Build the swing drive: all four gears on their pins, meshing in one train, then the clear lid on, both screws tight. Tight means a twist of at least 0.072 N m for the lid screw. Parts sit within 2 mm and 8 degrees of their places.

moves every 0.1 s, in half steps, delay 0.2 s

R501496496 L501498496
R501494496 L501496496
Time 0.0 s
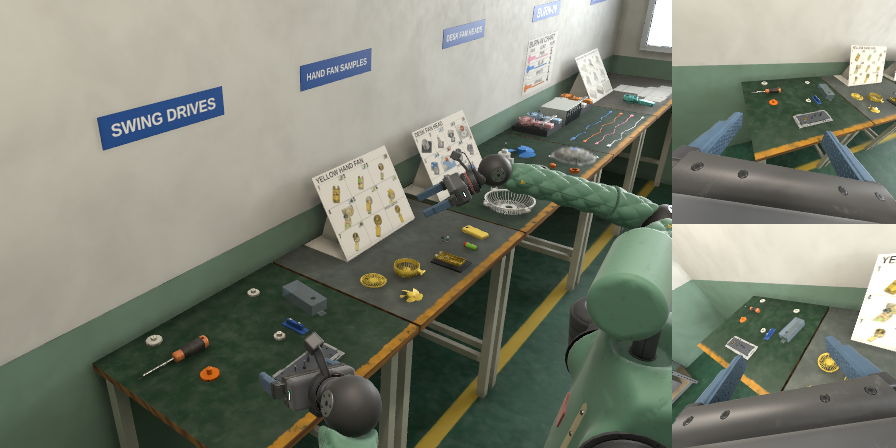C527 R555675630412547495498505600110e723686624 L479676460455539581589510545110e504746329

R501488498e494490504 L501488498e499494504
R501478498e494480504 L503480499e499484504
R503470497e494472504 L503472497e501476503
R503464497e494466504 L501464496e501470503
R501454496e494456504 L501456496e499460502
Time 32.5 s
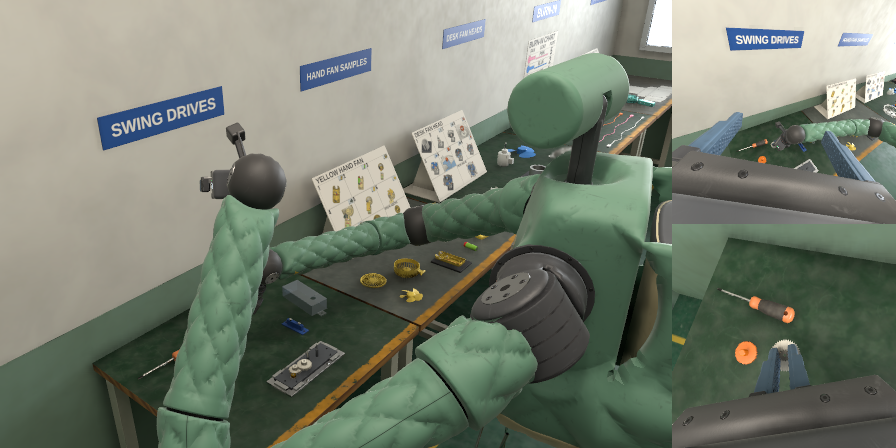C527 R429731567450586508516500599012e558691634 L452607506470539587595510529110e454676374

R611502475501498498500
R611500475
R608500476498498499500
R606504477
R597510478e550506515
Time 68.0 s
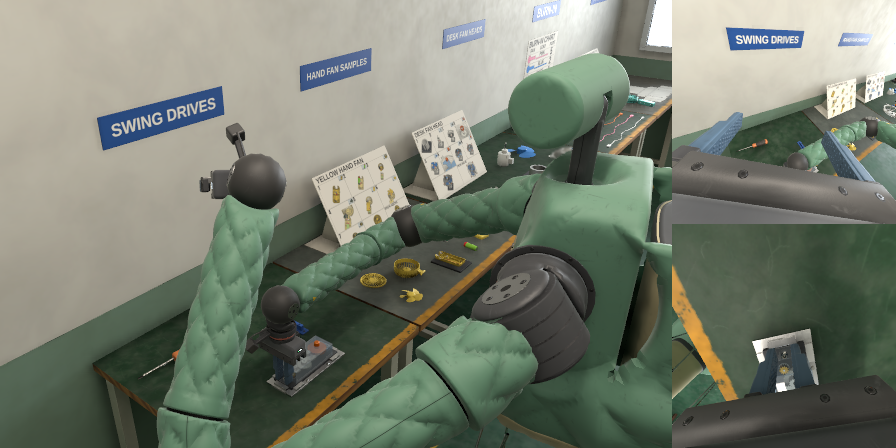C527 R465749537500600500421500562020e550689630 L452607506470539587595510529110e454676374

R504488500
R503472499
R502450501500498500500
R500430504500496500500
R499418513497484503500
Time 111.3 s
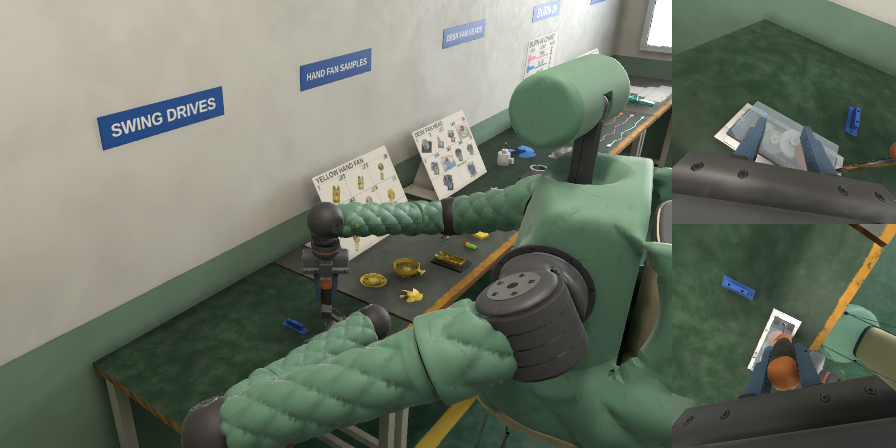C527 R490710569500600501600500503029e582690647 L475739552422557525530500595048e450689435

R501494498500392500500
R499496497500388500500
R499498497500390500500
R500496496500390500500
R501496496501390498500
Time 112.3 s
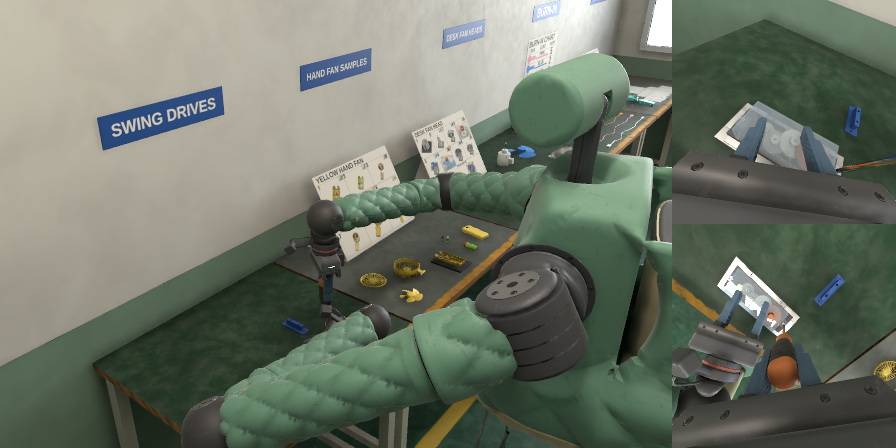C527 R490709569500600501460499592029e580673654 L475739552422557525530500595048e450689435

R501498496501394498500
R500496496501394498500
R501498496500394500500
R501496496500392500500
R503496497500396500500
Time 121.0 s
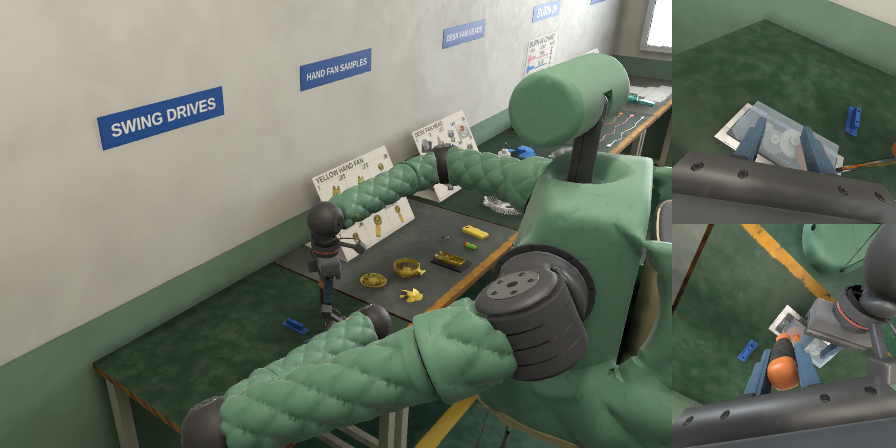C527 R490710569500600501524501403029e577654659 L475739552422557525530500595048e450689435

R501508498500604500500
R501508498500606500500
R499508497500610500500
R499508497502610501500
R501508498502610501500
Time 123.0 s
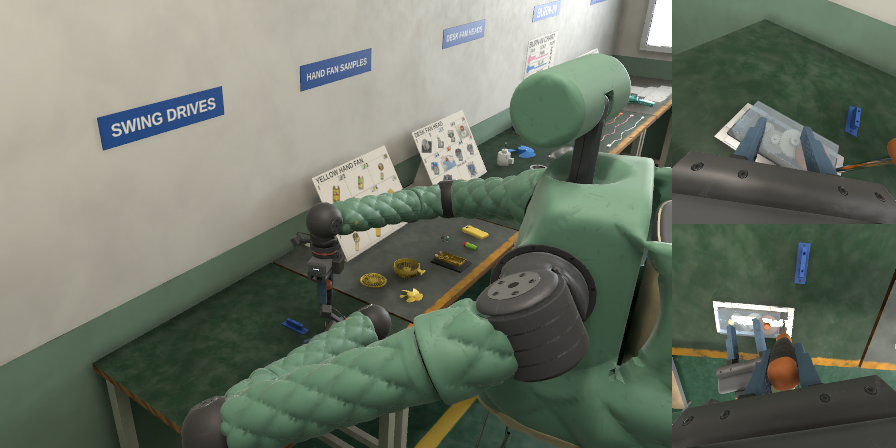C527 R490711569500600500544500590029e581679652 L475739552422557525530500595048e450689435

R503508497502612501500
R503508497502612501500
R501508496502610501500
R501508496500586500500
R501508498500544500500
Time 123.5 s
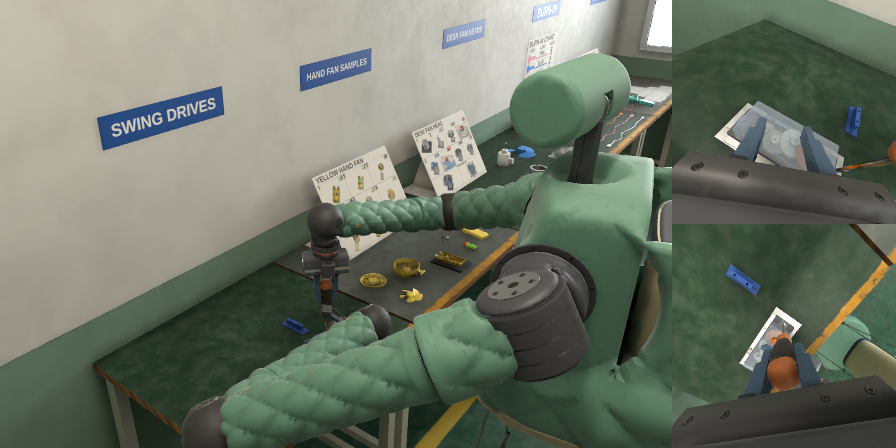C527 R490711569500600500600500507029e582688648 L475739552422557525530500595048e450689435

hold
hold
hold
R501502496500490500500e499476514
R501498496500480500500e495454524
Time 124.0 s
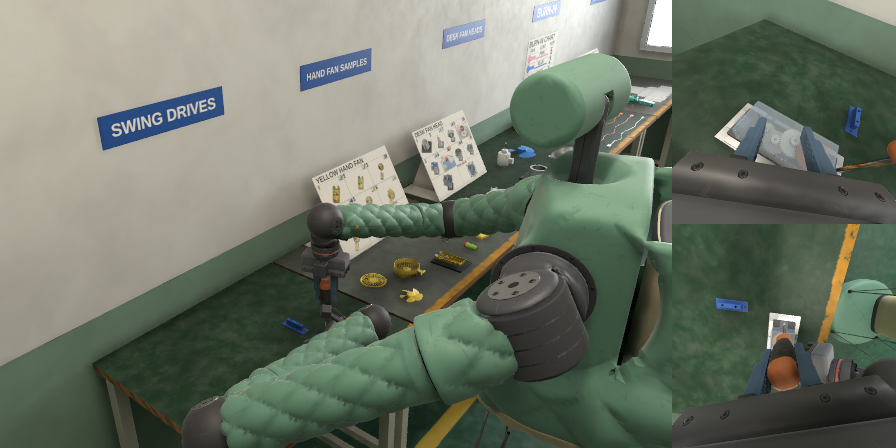C527 R490711569500600500595500470029e582692646 L475739552422557525530500595048e450689435

R501490496500484500500e492456520
R501482496502494501500e488464515
R496468499e483456515
R489456500500494500500e477440519
R479446498500472500500e464432514
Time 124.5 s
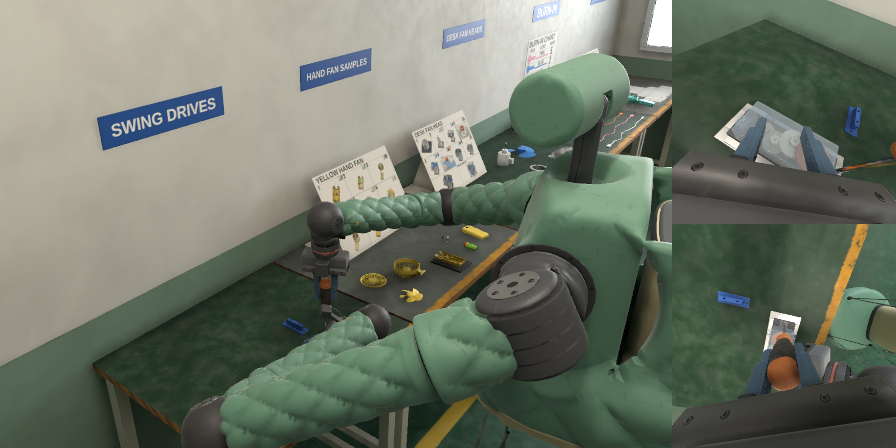C527 R490710569500600501598500479029e581683651 L475739552422557525530501595048e450689435

R472444493500446500500e461446506
R470456488500422500500
R474478483500402500500
R475488482500392500500
R478490480500392500500
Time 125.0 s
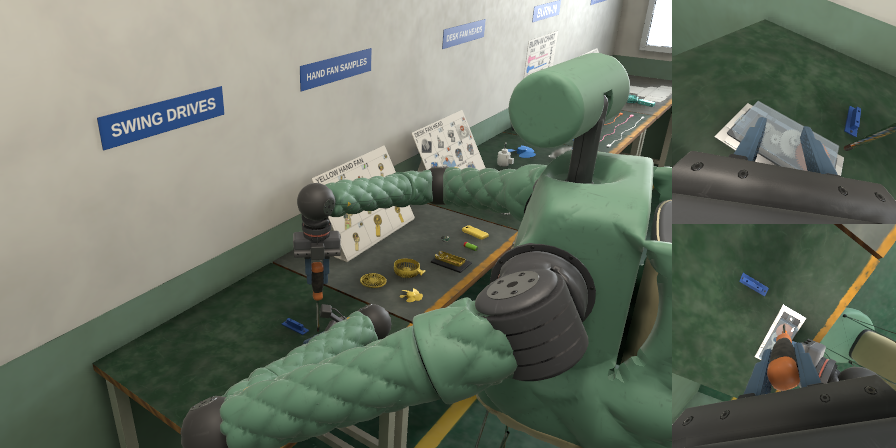C527 R484698569500600501599500517029e573668654 L475739552422557525530501595048e450689435

R478490480500392500500
R478492480500390500500
R476492478500388500500
R476490478502390501500
R476490480502390501500e466476489
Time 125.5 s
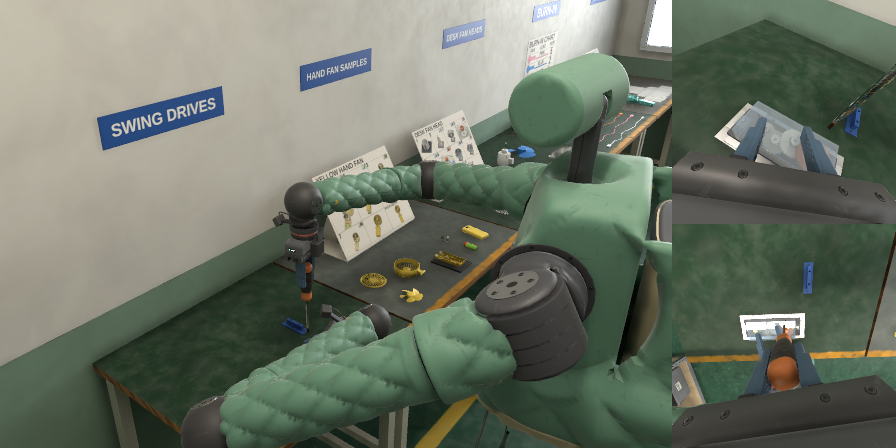C527 R477696564500600500535500593029e565662652 L475739552422557525530501595048e450689435

R478490480500390500500e469476490
R478490480500390500500
R478492480500390500500
R481494477501392498500
R484494476501390498500
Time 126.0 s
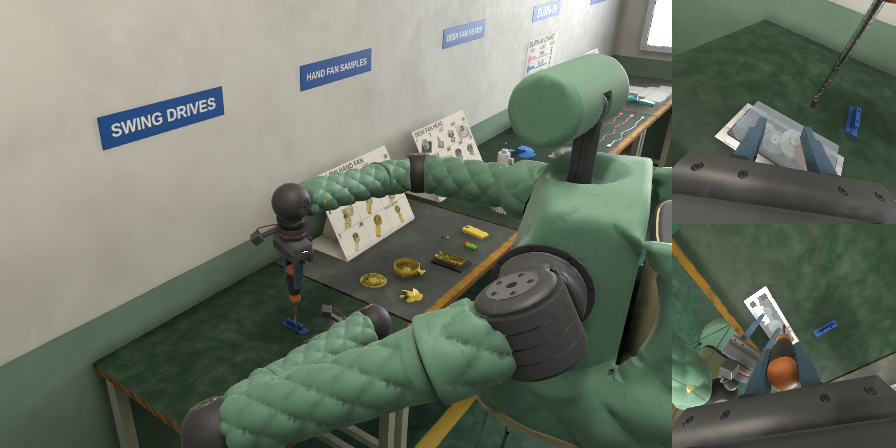C527 R471694559500600501436499577029e556656649 L475739552422557525530500595048e450689435

R486498475500390500500
R492502471500390500500
R495504470500390500500
R494504472500392500500
R495506470501392498500
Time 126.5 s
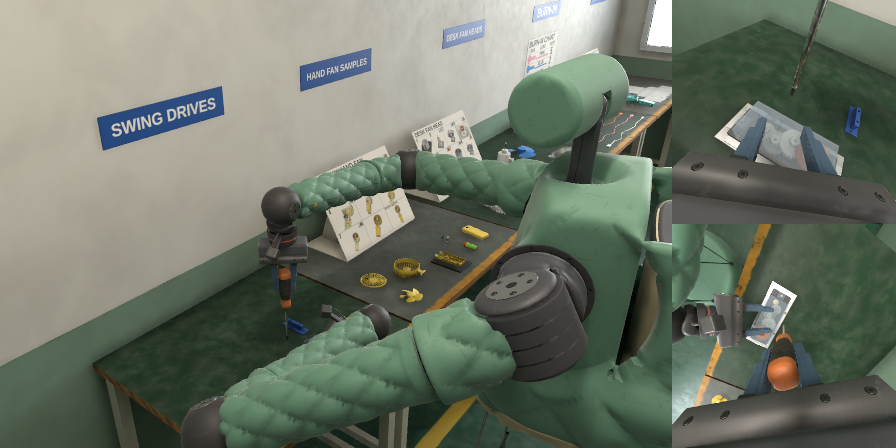C527 R466695553500600501402500483029e550652646 L475739552422557525530500595048e450689435

R495504470501390498500
R494506472500390500500
R494506472500390500500
R496504473500392500500
R496504473500392500500
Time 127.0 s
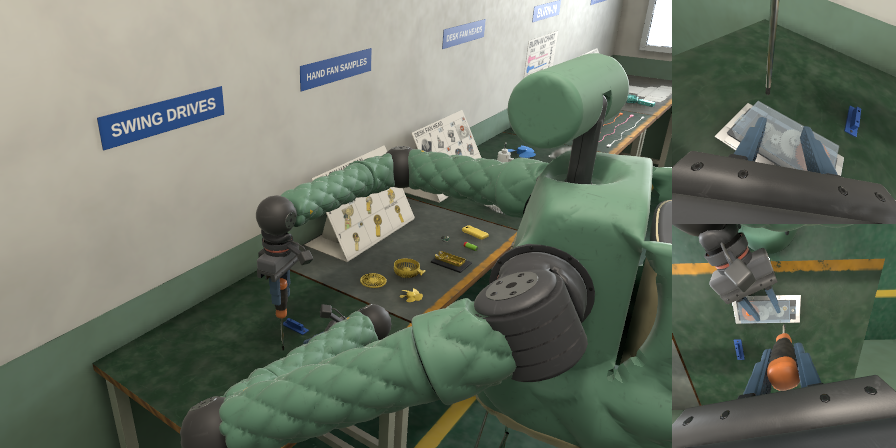C527 R464697546500600500466500406029e544649642 L475739552422557525530500595048e450689435

R500518472500404500500
R508536473501420498500
R514542482502448501500
R514536491500480500500
R512520496500496500500
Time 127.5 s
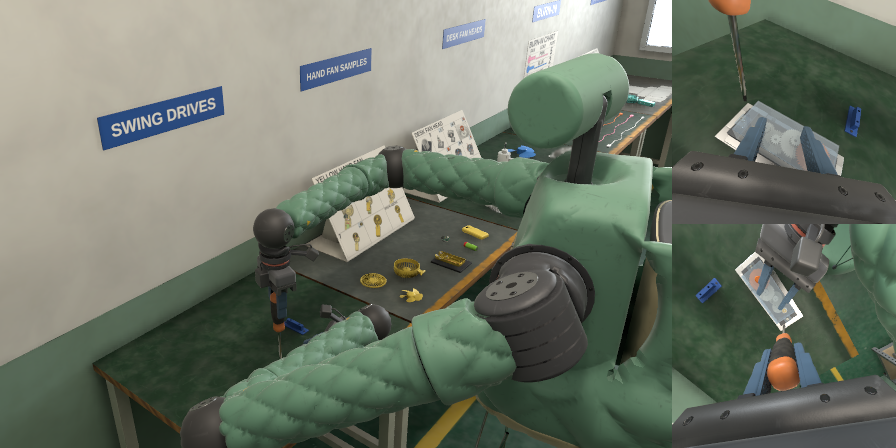C527 R464702539500600500556500417029e539649639 L475739552422557525530500595048e450689435

hold
hold
R501496496
hold
hold
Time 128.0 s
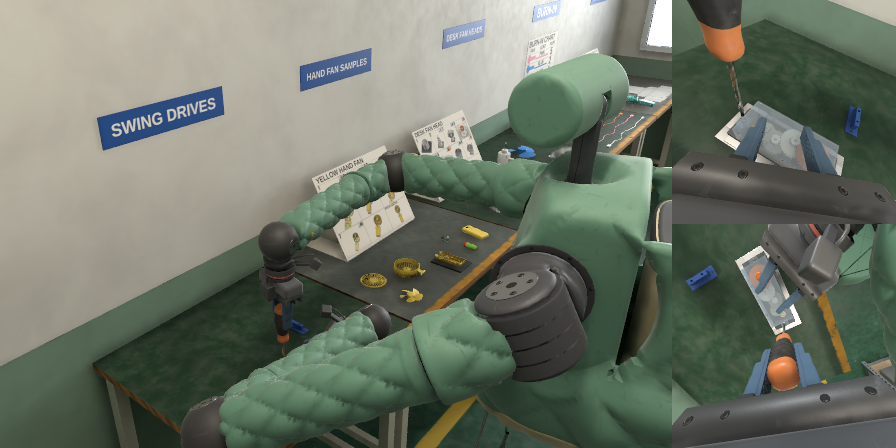C527 R466708538500600501563501423029e539651639 L475739552422557525530500595048e450689435

R501500498
R503502499
R503504497
R501506496
R501510498500502500500
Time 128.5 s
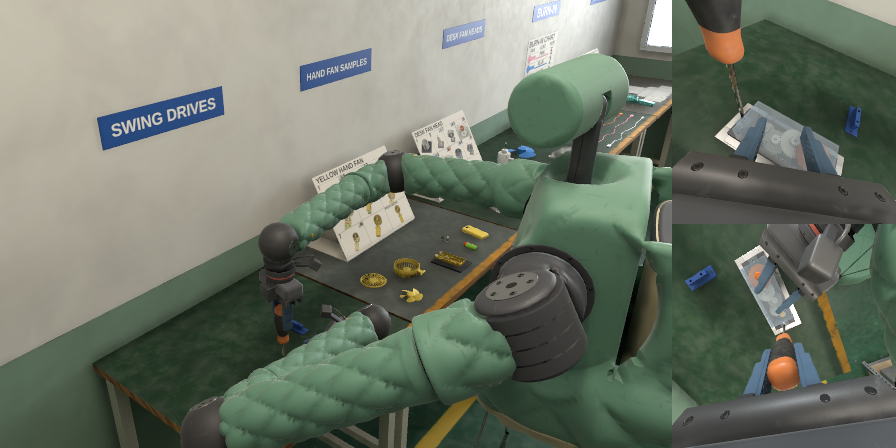C527 R466708538500600501563501423029e539651639 L475739552422557525530500595048e450689435

R503510499500508500500
R503508499500542500500
R501506498500584500500
R501508498500604500500
R501508498500608500500
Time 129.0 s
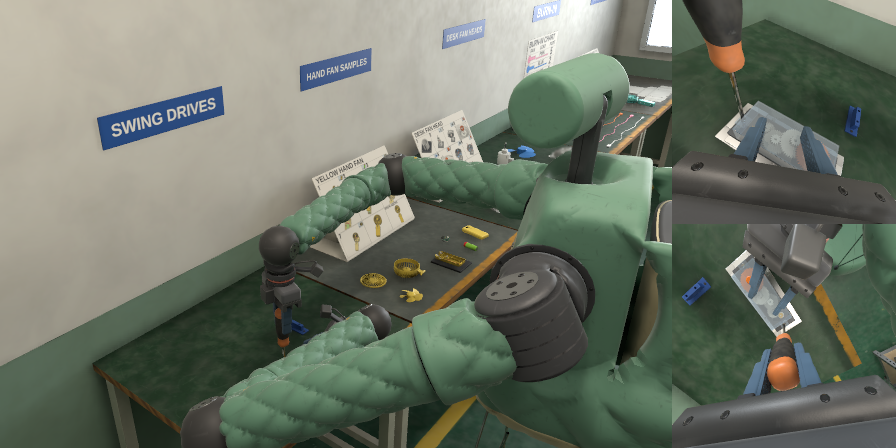C527 R466710537500600501544501410029e540653639 L475739552422557525530500595048e450689435

R501508498500606500500
R501508498500610500500
R501508498500608500500
R501508498500612500500
R500508500500610500500
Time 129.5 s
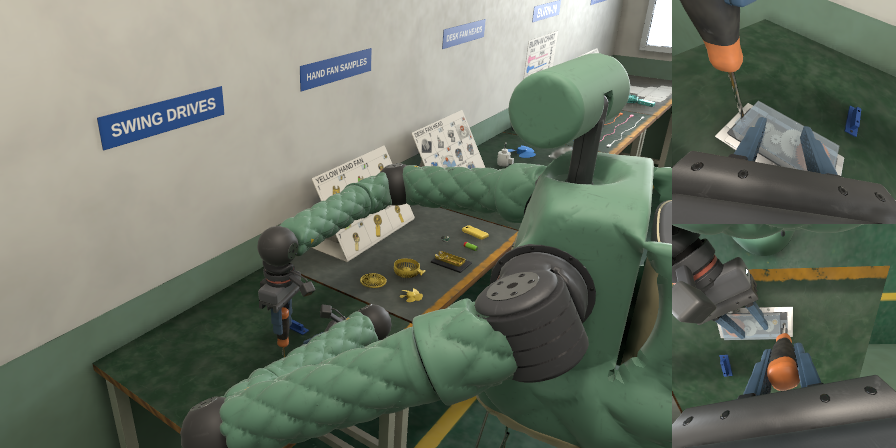C527 R466710537500600501446501416029e541660637 L475739552422557525530500595048e450689435

R500508500500608500500
R501508498500610500500
R501508498502610501500
R501508498502612501500
R502508501500610500500
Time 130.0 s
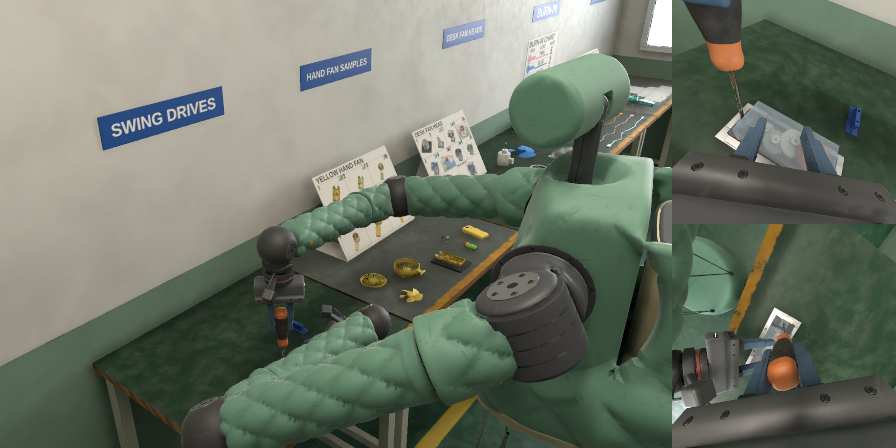C527 R465710537501600500400501503029e542669635 L475739552422557525530500595048e450689435

R502508501499610502500
R502508501502610501500
R500508500502610501500
R502508501500612500500
R502508501500614500500
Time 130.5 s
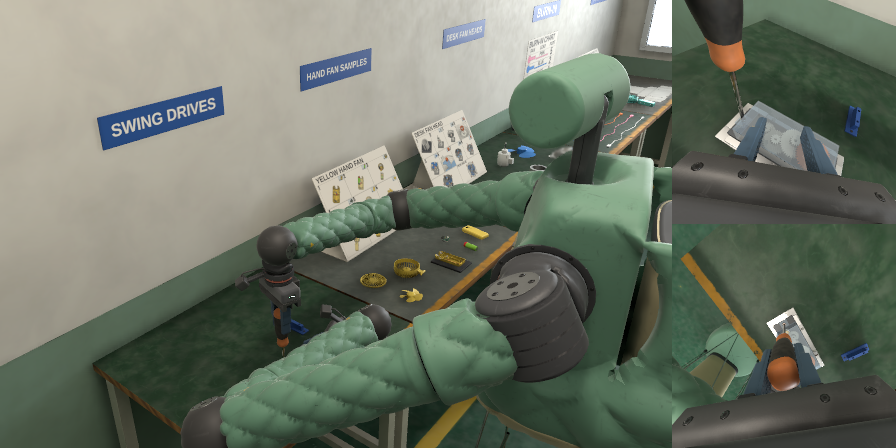C527 R465710537500600500452500588029e544678632 L475739552422557525530500595048e450689435

R503508499502616501500
R503508499502614501500
R503508499500616500500e514558471
R503508499499612502500e514560469
R503508499499616502500e514560465
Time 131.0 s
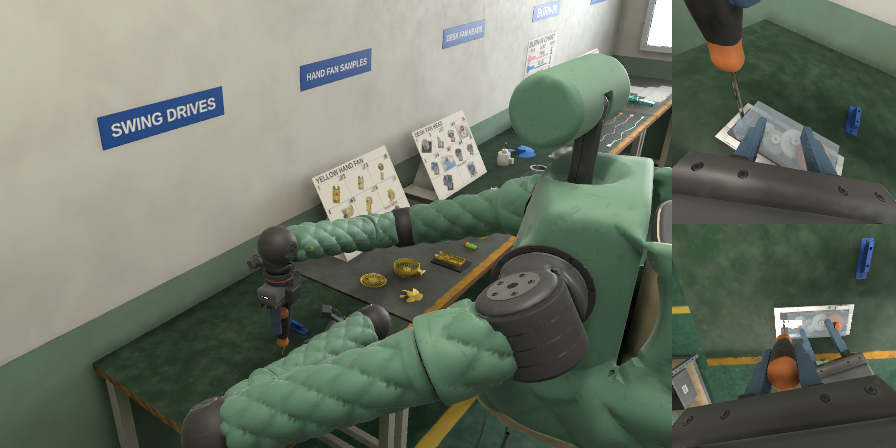C527 R465711538500600500555500584029e546689627 L475739552422557525530500595048e450689435

R503508499500606500500
R503508499500566500500
hold
hold
hold
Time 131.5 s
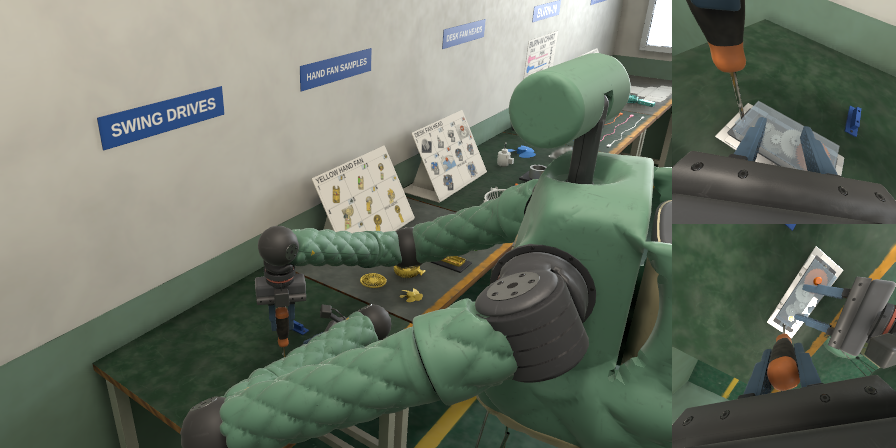C527 R466711538500600501599500516029e548701620 L475739552422557525530500595048e450689435

R501504498500498500500e500492506
R501498496500494500500e495480513
R501492496e492474516
R501484498500490500500e491470518
R500484500498452499500e491462522
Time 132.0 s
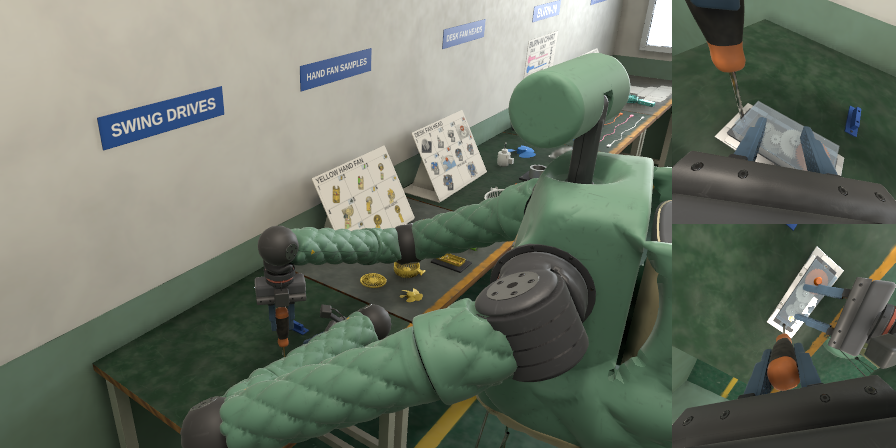C527 R466711538500600501598500518029e548699621 L475739552422557525530500595048e450689435

R502492501498410499500
R500496500500392500500
R499496497500392500500
R501496498500390500500
R501496498500388500500
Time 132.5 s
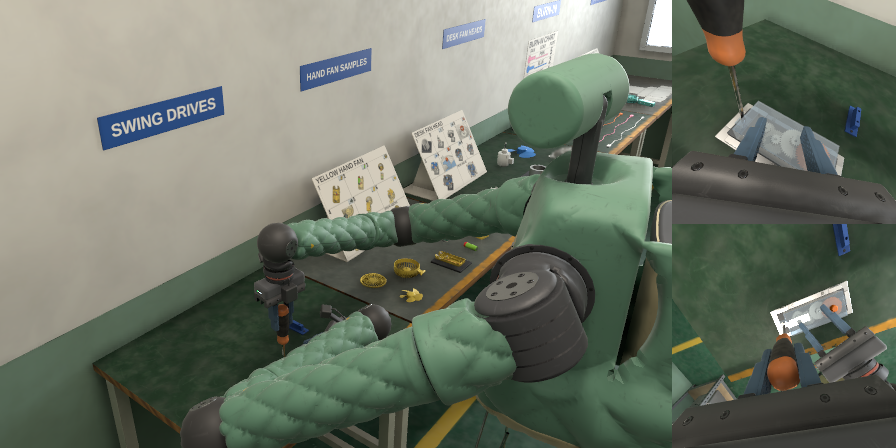C527 R465709538500600501565500576029e545688628 L475739552422557525530500595048e450689435

R501496496500388500500
R501498496498388499500
R501498498498388499500
R501496498500390500500
R501496496500390500500
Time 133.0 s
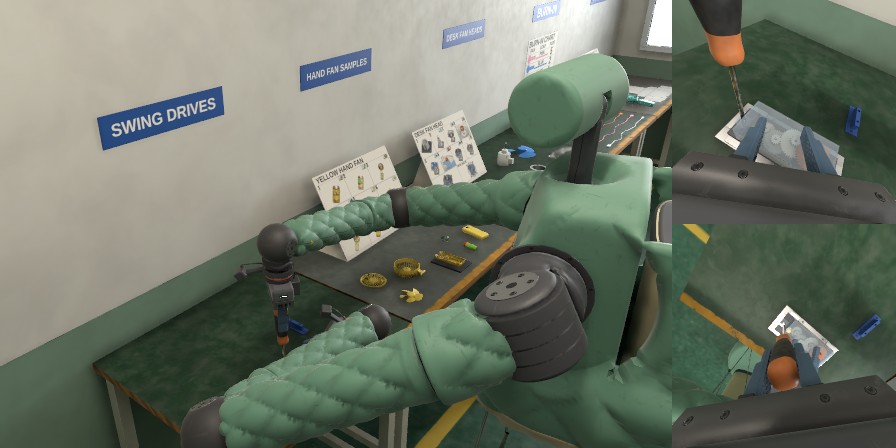C527 R465709538500600500464500593029e543676633 L475739552422557525530500595048e450689435

R501498496500388500500
R501498496500390500500
R503498497500388500500
R503496497500390500500
R503496497501390498500
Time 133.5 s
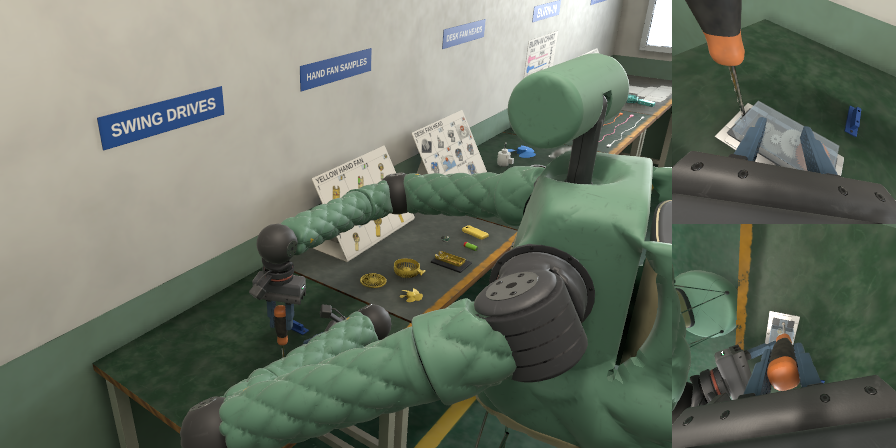C527 R465709537500600500401500515029e542667636 L475739552422557525530500595048e450689435

R503496499501396498500
R503498499500394500500
R503498499500394500500
R503498499500394500500
R502496501501396498500
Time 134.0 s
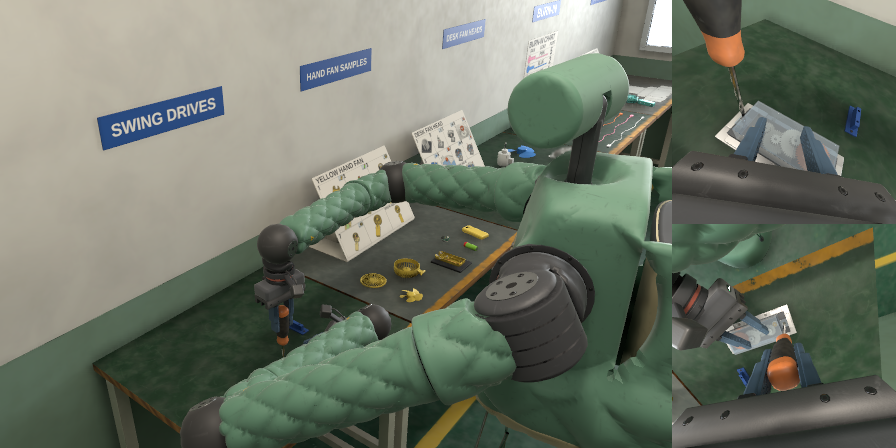C527 R466709537500600500438500422029e540659638 L475739552422557525530500595048e450689435

R502496501501394498500
R503498499500394500500
R503498499500418500500
R503496499500460500500
hold
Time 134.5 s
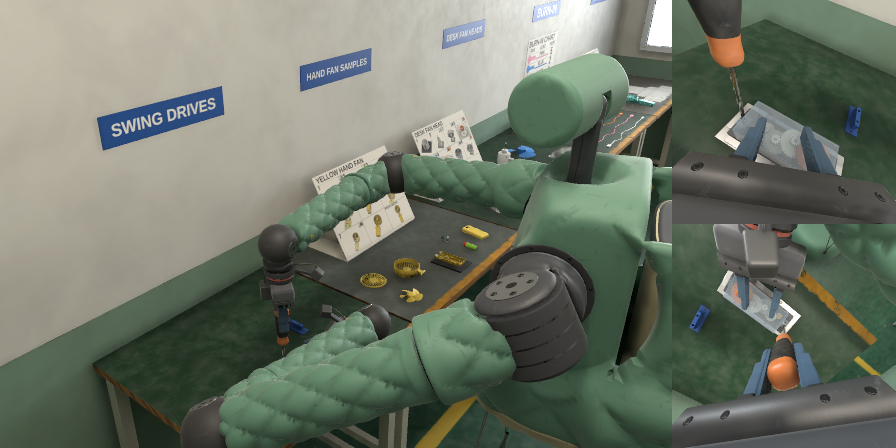C527 R466709538500600501531501405029e539652639 L475739552422557525530500595048e450689435

hold
R501498498
hold
hold
R503498499
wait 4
R501506498500504500500
R501512498500514500500
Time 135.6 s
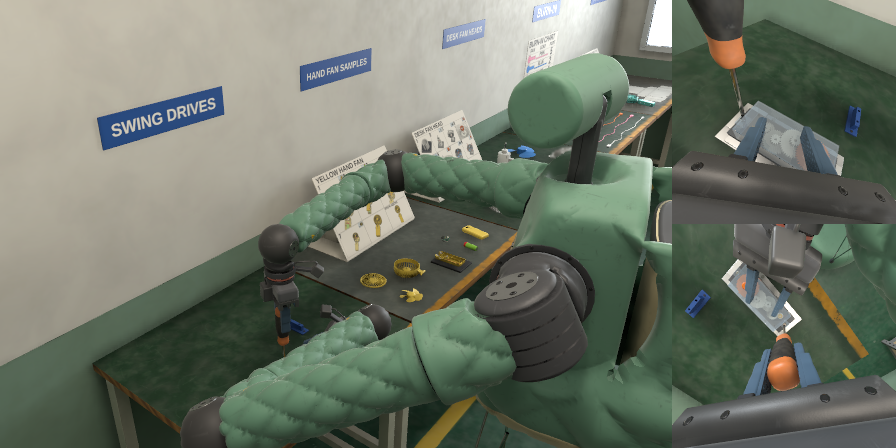C527 R466710538500600501540501408029e540651639 L475739552422557525530500595048e450689435

R501510498500550500500
R501508498502588501500
R501510498502606501500
R501510498500608500500
R500510500500606500500
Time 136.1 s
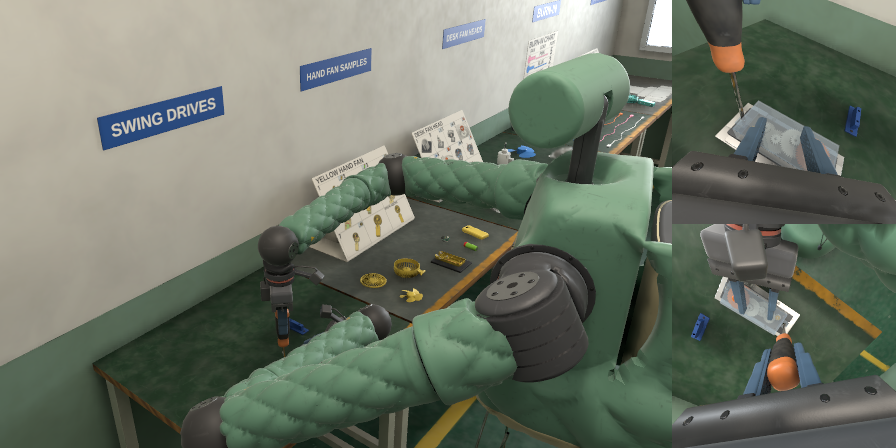C527 R466711537500600500504500400029e540654638 L475739552422557525530500595048e450689435

R500510500502606501500
R500510500502610501500
R501510498502610501500
R500510500502612501500
R500510500501610503500e509546488
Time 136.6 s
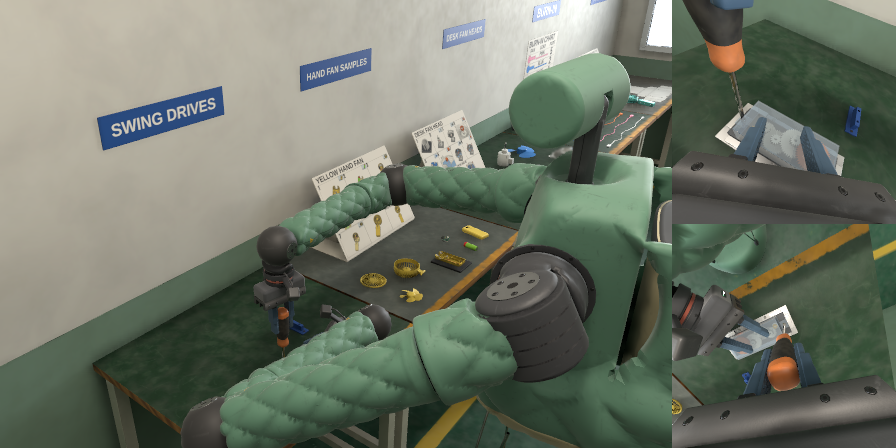C527 R465711537501600500417501444029e541661637 L475739552422557525530500595048e450689435

R500510500501612503500
R500510500502614501500
R500510500501614503500
R502510501501612503500
R502510501501612503500
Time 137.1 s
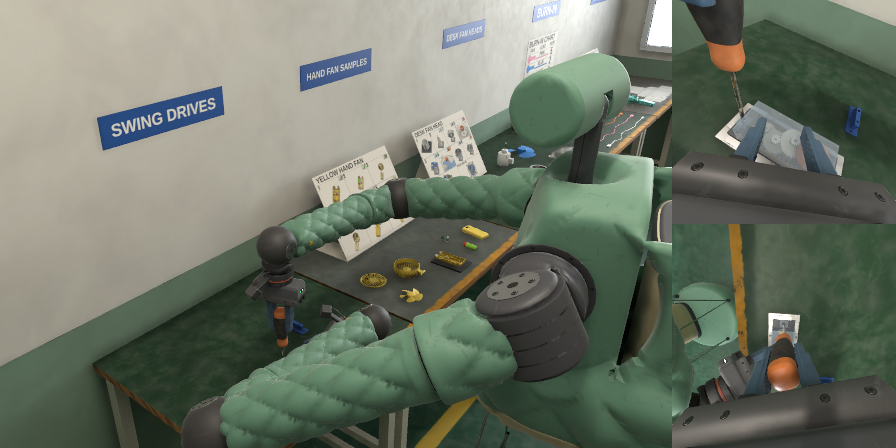C527 R465711538501600500411501546029e543671635 L475739552422557525530500595048e450689435

R502510501501612503500
R500510500502614501500
R500510500502612501500
R502510501501612503500
R504510500501612503500
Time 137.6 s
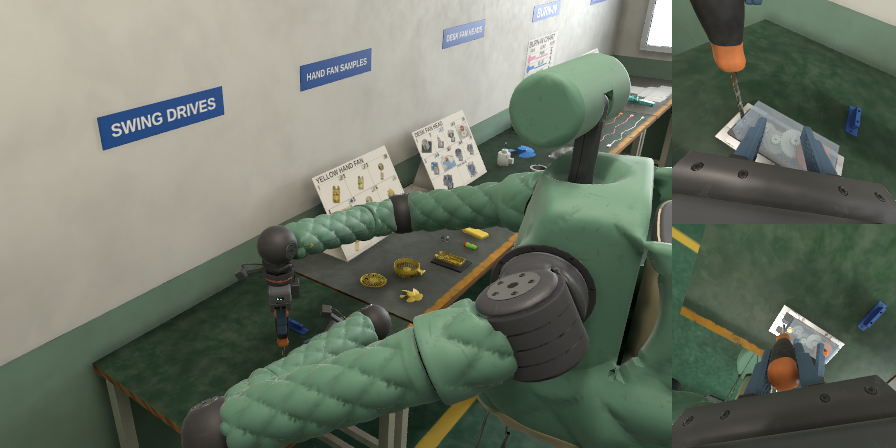C527 R465711538501600500498500600029e545681631 L475739552422557525530500595048e450689435

R504510500501612503500e511556472
R503510499502612501500e511558468
R503510499502614501500e511558466
R503510499500582500500
R503508499500538500500
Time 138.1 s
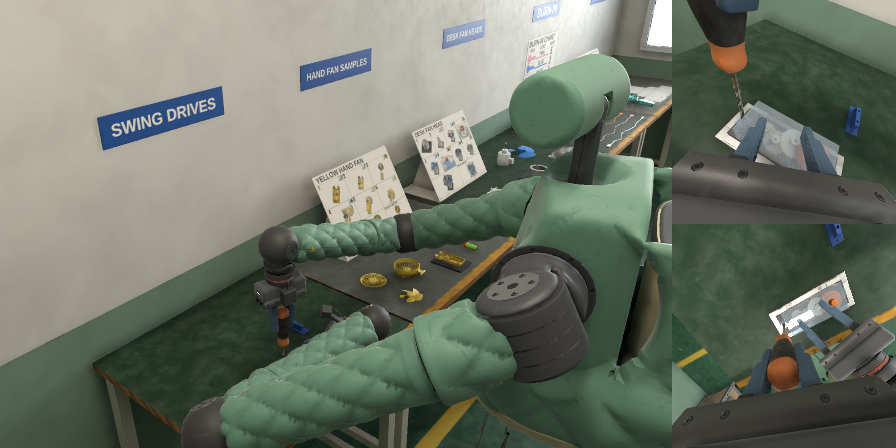C527 R465711538500600500587500550029e547694625 L475739552422557525530500595048e450689435

hold
hold
hold
R503504499500496500500e500492506
R503500499500494500500e497480514
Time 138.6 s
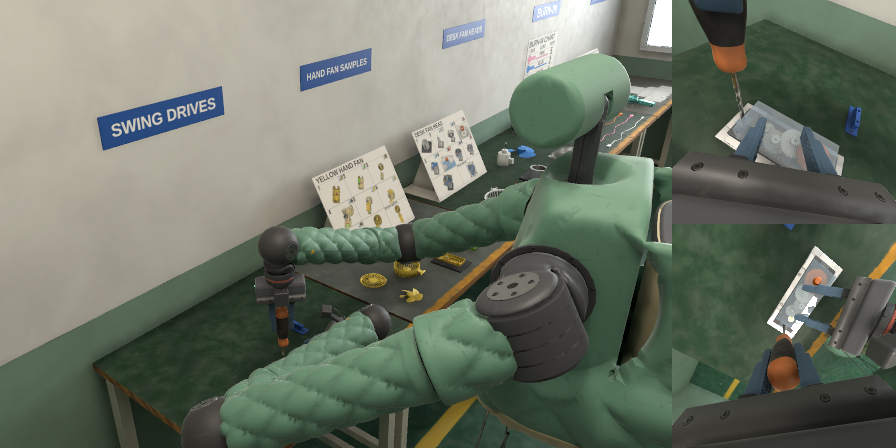C527 R466711538500600501599500515029e548699622 L475739552422557525530500595048e450689435

R501492498500496500500e492474514
R501486496500490500500e490468515
R501486498500452500500
R500492500500410500500
R500494500500392500500
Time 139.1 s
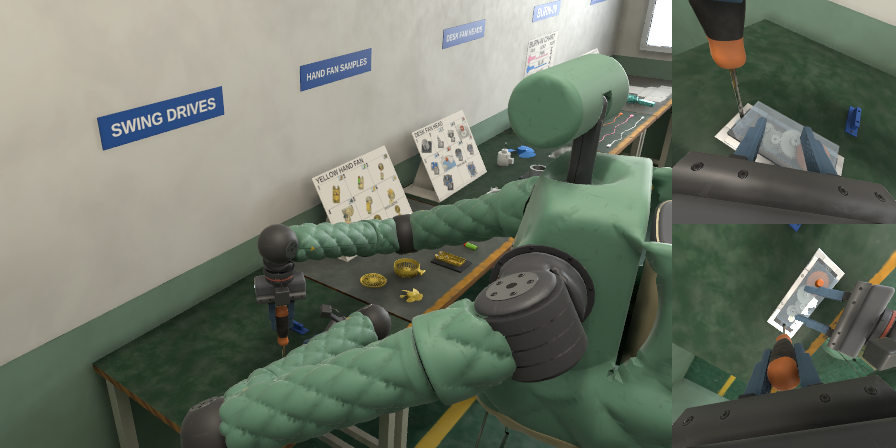C527 R465710538500600501597500526029e547693625 L475739552422557525530500595048e450689435

R501496498500388500500
R501498498500388500500
R501498498500390500500
R500498496500390500500
R500496496500390500500
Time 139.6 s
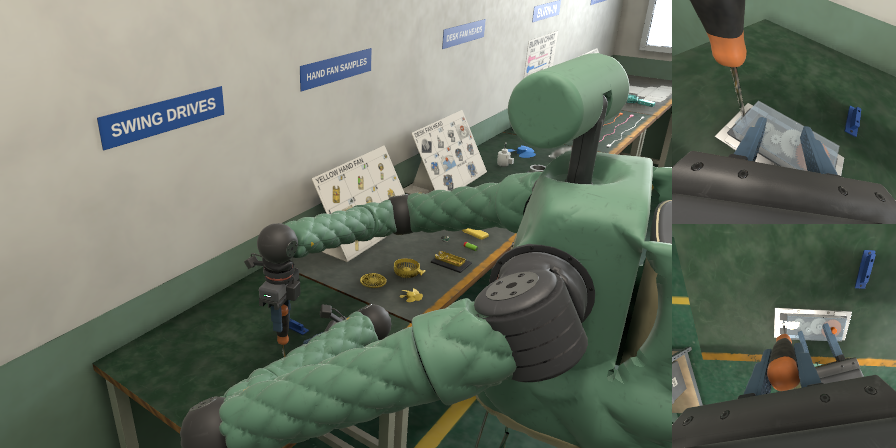C527 R465709538500600501527499596029e545681631 L475739552422557525530500595048e450689435

R501496496498390499500
R501498496498388499500
R503498497500388500500
R501496496500386500500
R503498497500388500500
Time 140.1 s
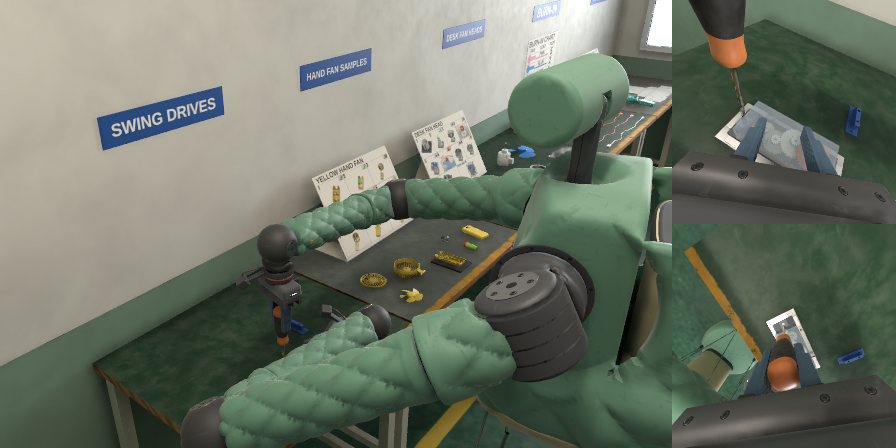C527 R465710538500600500429500571029e543671635 L475739552422557525530500595048e450689435

R503496497500390500500
R503496497501390498500
R503496499501390498500
R503498499500392500500
R503498499500396500500
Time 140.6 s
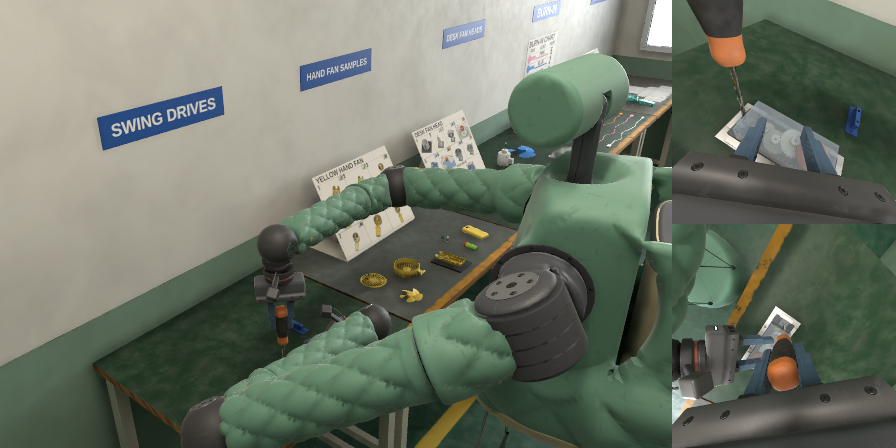C527 R465710537500600500404501472029e541662637 L475739552422557525530500595048e450689435

R504498500500396500500
R504498500501394498500
R503496499501392498500
R503496499500392500500
R502496501500396500500
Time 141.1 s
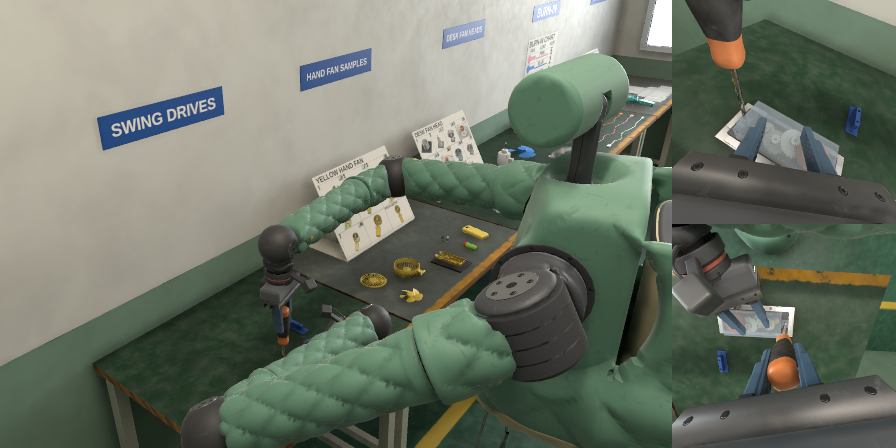C527 R466710538501600501473501404029e540655638 L475739552422557525530500595048e450689435

R502498501500418500500
R501498498500462500500
hold
hold
hold
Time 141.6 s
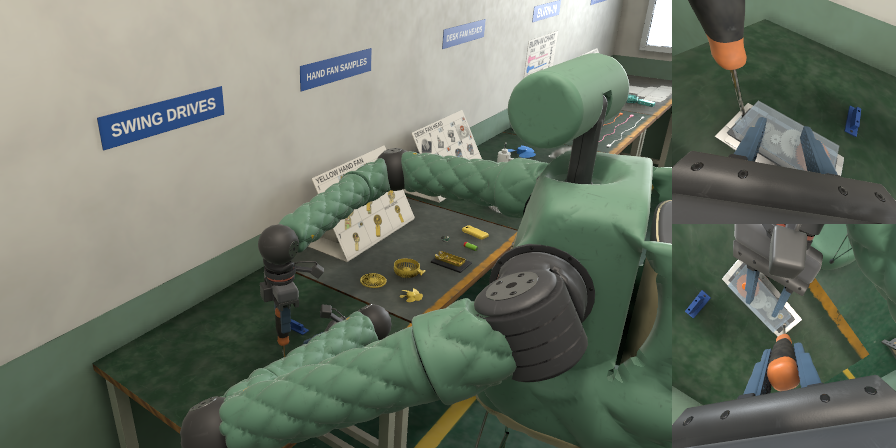C527 R466710538500600501540500408029e539650639 L475739552422557525530500595048e450689435

hold
R501500496
R501506496500504500500
R501510498500514500500
R500508500502550501500
R501510498502588501500
R501510498502602501500
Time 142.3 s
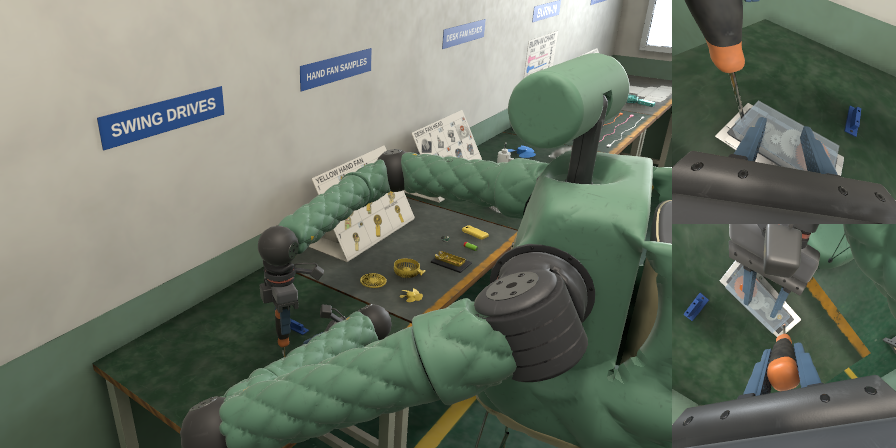C527 R466711538501600500535500406029e539651639 L475739552422557525530500595048e450689435

R500510500502606501500
R500510500502606501500
R500510500502608501500
R500510500502608501500
R500510500502612501500
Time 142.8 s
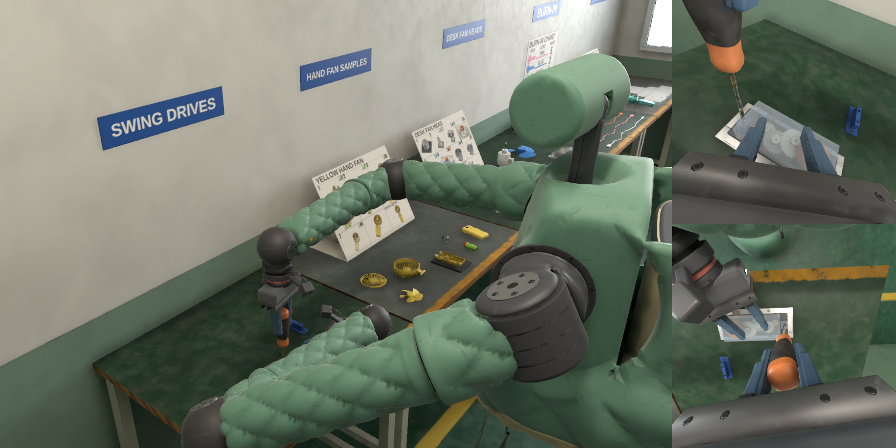C527 R466711537501600500446501416029e540657638 L475739552422557525530500595048e450689435

R500510500501612503500
R500510500502610501500
R500510500502614501500
R500510500502612501500
R502510501503612503500
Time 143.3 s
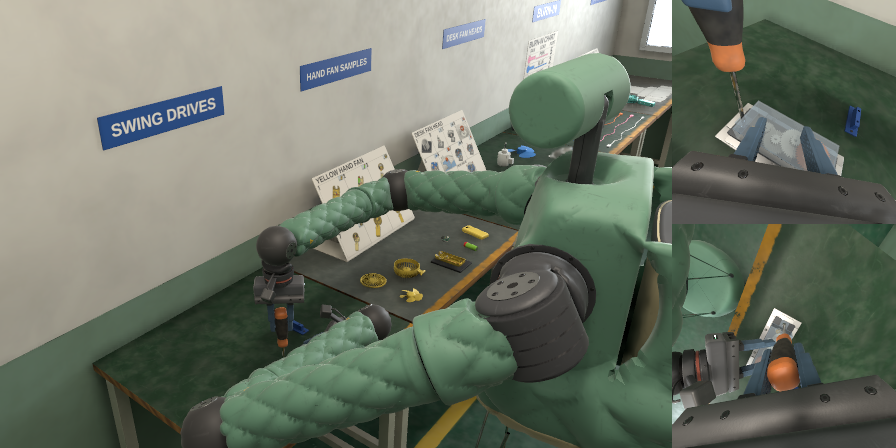C527 R465711537501600499400501505029e542665636 L475739552422557525530500595048e450689435

R502510501503612503500
R502510501502614501500
R500510500502614501500
R502510501502610501500
R502510501501612503500e512552481
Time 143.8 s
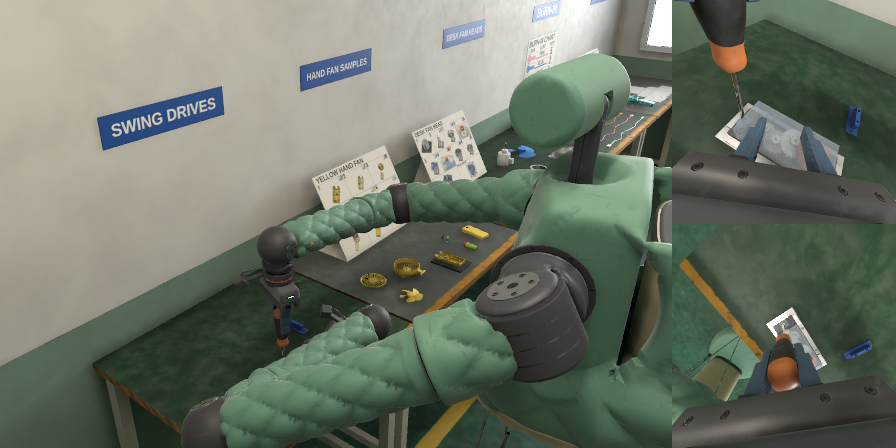C527 R465711538500600499457501590029e544675634 L475739552422557525530500595048e450689435

R502508501503612503500
R502508501504612501500
R504508501502612501500
R504508500501612503500
R505508498501612503500
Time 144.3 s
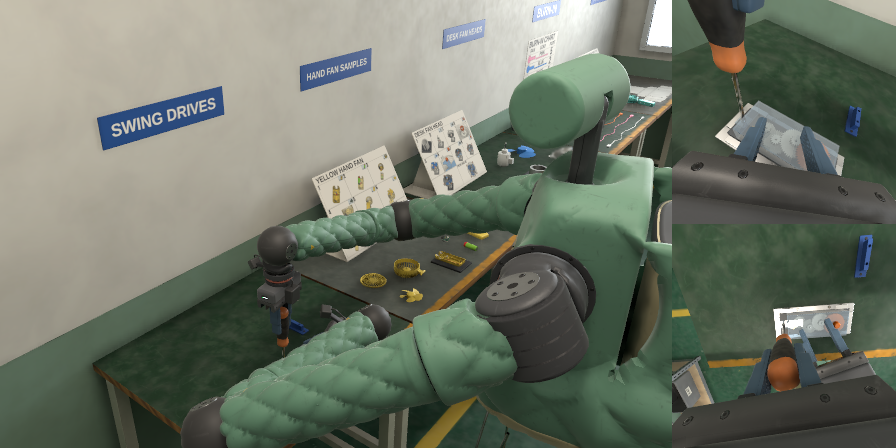C527 R465711538500600500558500582029e546686629 L475739552422557525530500595048e450689435

R503508499502584501500
R503508499500536500500
hold
hold
hold
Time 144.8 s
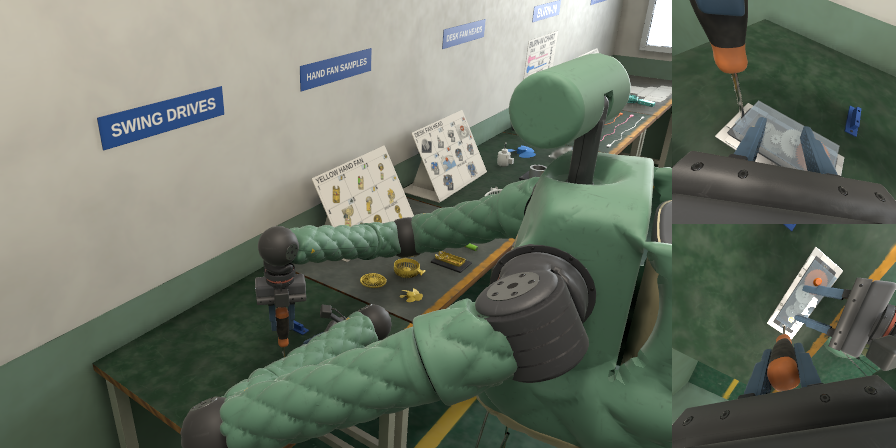C527 R466711538500600501599500515029e548696624 L475739552422557525530500595048e450689435

R501504498500496500500
R501500498500494500500e494482509
R501492496e490470513
R501486496502490501500e490468515
R501486498502450501500e489462517
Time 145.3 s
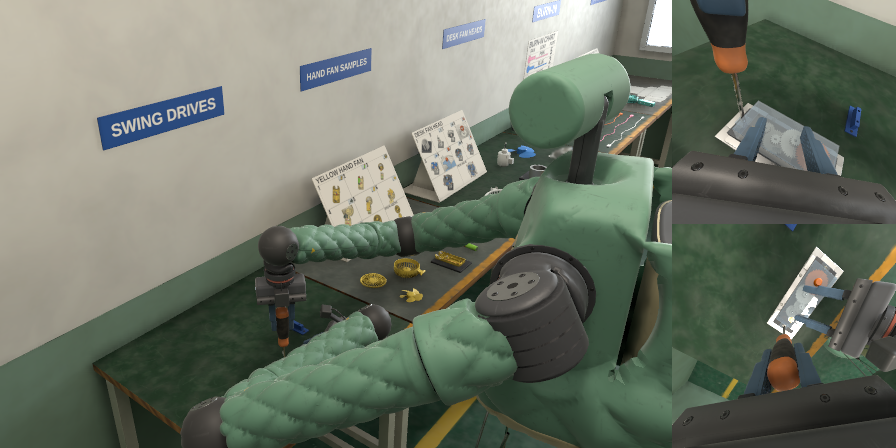C527 R466711539500600501599500517029e547694625 L475739552422557525530500595048e450689435

R500492500500410500500
R500496500500392500500
R501496498500390500500
R499496497500388500500
R500498496500388500500
